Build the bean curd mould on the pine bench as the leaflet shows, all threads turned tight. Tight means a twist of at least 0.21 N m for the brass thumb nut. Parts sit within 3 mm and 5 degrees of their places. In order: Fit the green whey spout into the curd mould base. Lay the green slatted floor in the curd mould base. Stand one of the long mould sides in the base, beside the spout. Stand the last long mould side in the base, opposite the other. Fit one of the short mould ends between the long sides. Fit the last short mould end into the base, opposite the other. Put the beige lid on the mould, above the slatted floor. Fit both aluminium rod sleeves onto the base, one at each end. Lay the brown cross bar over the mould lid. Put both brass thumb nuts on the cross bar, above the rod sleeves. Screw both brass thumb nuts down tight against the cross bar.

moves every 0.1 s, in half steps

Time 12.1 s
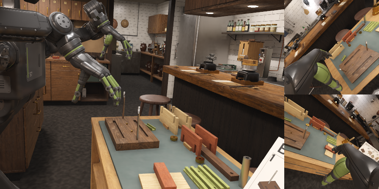C513 R469545420500600501600500505096t515488623i521606624m504606625r487607622l472604602e392498362 L471521520500600500400500494096t515512623i521394624m504394625r487393622l472396602e434492592

R498498502 L498498502
B502496505
B507485516
B515472531
B521461544
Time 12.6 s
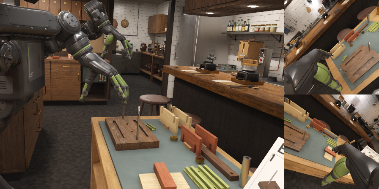C513 R476544421501600500599499512096t515488623i521606624m504606625r487607622l472604602e401498358 L473520520501600499401501488096t515512623i521394624m504394625r487393622l472396602e433492589

B525454551
B525453551
B523458547
B517468537
B510481522
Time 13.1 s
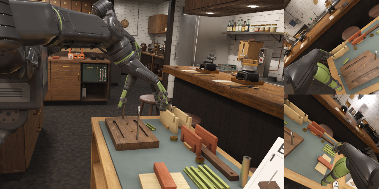C513 R503546417500600501596500528096t515488623i521606624m504606625r487607622l472604602e438498344 L483521514500600500404500471096t515512623i521394624m504394625r487393622l472396602e429492578

hold
R489492506 L487496506
hold
hold
hold
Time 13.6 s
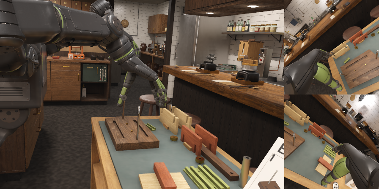C513 R501545419500600501596499528096t515488623i521606624m504606625r487607622l472604602e441498344 L481520516501600500404501471096t515512623i521394624m504394625r487393622l472396602e429492578

hold
hold
hold
hold
L496498501
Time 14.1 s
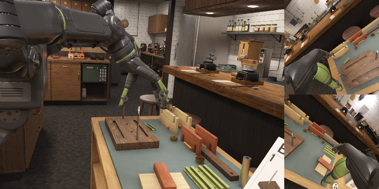C513 R502545418500600501596500528096t515488623i521606624m504606625r487607622l472604602e441498344 L482521516500600500404500471096t515512623i521394624m504394625r487393622l472396602e429492577

R498498500 Li501500500r500505501
Lm501500500r500528499l501515506
Li502500500m502500500r501560478l505546502
R498498502 Lr502559452l507563478
Lr504534447l506547454
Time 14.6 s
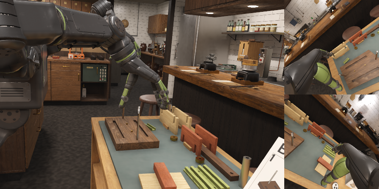C513 R502545418500600501596500528096t515488623i521606624m504606625r487607622l472604602e441499343 L482521515500600500404500471096t515512623i523395624m506394625r490458588l477454594e429492577

Lr502508466l504519457
Ll500500479
Ll500499493
L496504499t500491501i501512501m500509500r500500499
L495518493500500498500t500488501i501515501m500512500
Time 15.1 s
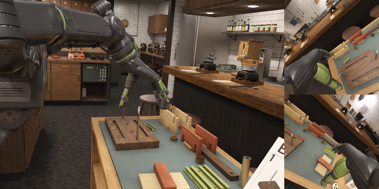C513 R502545418500600501596500528096t515488623i521606624m504606625r487607622l472604602e441499344 L482522515500600500404500471092t515507624i524402626m506399625r490460566l478461560e429492577

L493542481501500494500t500487501i500513500m500512500
L489574466504500488500t500488500i500511500m500512500
L487598454504500484500t500487500i500512500m500512500
L486610447505500482500t500488500i500512500m500512500
L484614445505500481500t500488500i500512500m500512500e560542452
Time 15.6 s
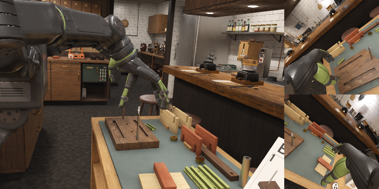C513 R502545418500600501596500528096t515488623i521606624m504606625r487607622l472604602e441498344 L480545504513599504405513471053t515488624i524421625m506418625r490460566l478461560e438500572

L484614445505500481500t500489500i500507500m500512500e564546439
L484612445505500481500t500490500i500505500m501507500e564534421
L484614445505500481500t500498500i500504500m501505500e564540408
L485608449505500482500t500497500m500503500e556556407
L486598456504500484500t500496499i500503499m500504499
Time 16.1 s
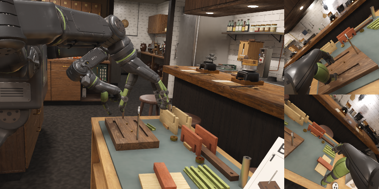C513 R502545418500600501596500528096t515488623i521606624m504606625r487607622l472604602e441498344 L477576489529595509409531472034t515478624i524430625m506429625r490460566l478461560e455512551

L491580468504500488500t500498500i500501500m500501500
L494556483501500494500t500495499i500503499m500503499l500500499
L496532497t500501500i500499500m500499500
L498512502500500498500
Li500498501m500499501l501500500
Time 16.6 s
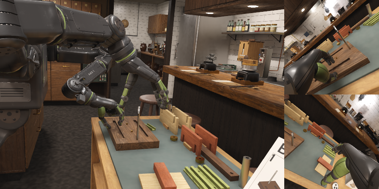C513 R502545418500600501596500528096t515488623i521606624m504606625r487607622l472604602e441498344 L477587486534594510411535473031t515476624i524430625m506430625r490460566l478461559e458523542

hold
hold
hold
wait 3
L495496503
hold
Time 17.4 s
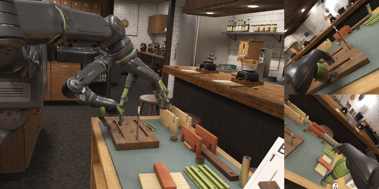C513 R502545418500600501596500528096t515488623i521606624m504606625r487607622l472604602e441498344 L477586486534594510410535473032t515477624i524430626m506430626r490460566l479461559e458523542

hold
hold
L498504500
L498512500e503502494
L498520498e503508492
L498524498e501516490
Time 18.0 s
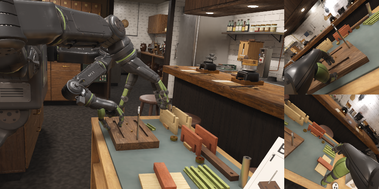C513 R502545418500600501596500528096t515488623i521606624m504606625r487607622l472604602e441498344 L477589486534594510410535473032t515477624i524430626m506430626r490460566l479461559e459524541

L498526498e501518490
L498524500500500502500e501514494
L498518502
L498514502
L498510502
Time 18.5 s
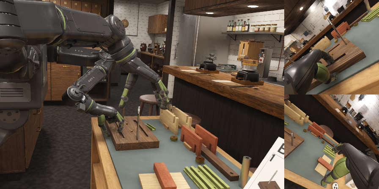C513 R502545418500600501596500528096t515488623i521606624m504606625r487607622l472604602e441498344 L477595486533594510410535473032t515477624i524430626m506430625r490460566l479461559e459528540

L496506501
hold
L498504502
hold
hold
Lt500496501i500502500
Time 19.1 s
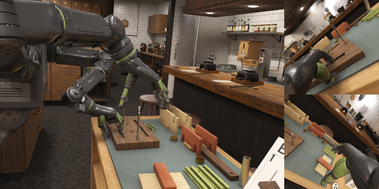C513 R502545418500600501596500528096t515488623i521606624m504606625r487607622l472604602e441498344 L477595486534594510411535473033t515477624i524429626m506429625r490460566l479461559e459528540

hold
Lt500495500
Lt500494500
Lt500494500
Lt500499499i500503499
Lt501488496i499510498m500507498r500500499l500500499
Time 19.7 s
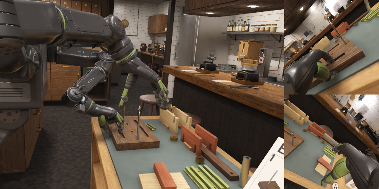C513 R502545418500600501596500528096t515488623i521606624m504606625r487607622l472604602e441498344 L477595485534594510411535473028t515471625i524429626m506428626r490460566l479461559e459528540

Lt502476491i498516496m499514495r500500497l500500497
Lt504468486i497520494m499518493
Lt504469487r500500497
Lr500500497l501499498
L490502499l501499498
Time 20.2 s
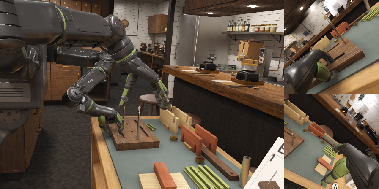C513 R502545418500600501596500528096t515488623i521606624m504606625r487607622l472604602e441498344 L477596485533594510410535473024t515469624i523430626m506430625r490460562l479460556e459528540

L485502494r500500497l501499498
L479502489r500500497l500500498
L474500486
L470500483t504473489i498521494m499519493r500499497l500500498
L468500481498504500500e500522486
